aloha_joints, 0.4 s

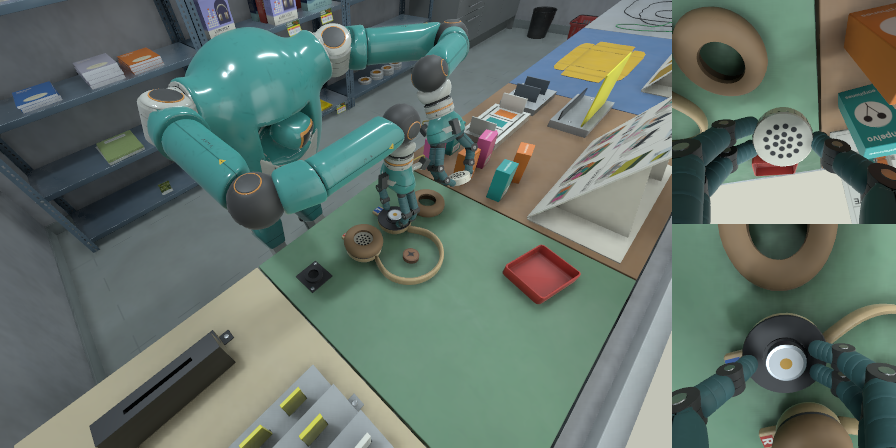R joints 105 27 -68 90 83 -96 96, 462 56 40, 1 -1 -100, 98 -20 1, 45, tips 0 -32 145, 12 29 146, -12 31 147. L joints 85 75 -51 127 -116 83 146, 525 206 98, 51 -4 -86, 25 96 10, 43, tips 0 31 145, 12 -30 146, -12 -29 146. Torso joints 404. Base. Camera 775 -363 578, -54 41 -74, 68 73 -10
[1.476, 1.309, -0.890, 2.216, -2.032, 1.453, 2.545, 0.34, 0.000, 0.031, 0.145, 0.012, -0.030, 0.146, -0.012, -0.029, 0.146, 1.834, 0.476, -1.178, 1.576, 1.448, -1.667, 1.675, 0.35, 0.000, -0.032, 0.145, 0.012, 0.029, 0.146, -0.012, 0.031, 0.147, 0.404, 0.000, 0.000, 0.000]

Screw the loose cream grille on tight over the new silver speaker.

[1.476, 1.310, -0.890, 2.217, -2.032, 1.453, 2.545, 0.22, 0.000, -0.006, 0.129, 0.012, -0.001, 0.136, -0.012, 0.000, 0.135, 1.854, 0.480, -1.161, 1.578, 1.468, -1.689, 1.679, 0.30, 0.000, -0.026, 0.144, 0.012, 0.025, 0.146, -0.012, 0.025, 0.146, 0.404, 0.000, 0.000, 0.000]
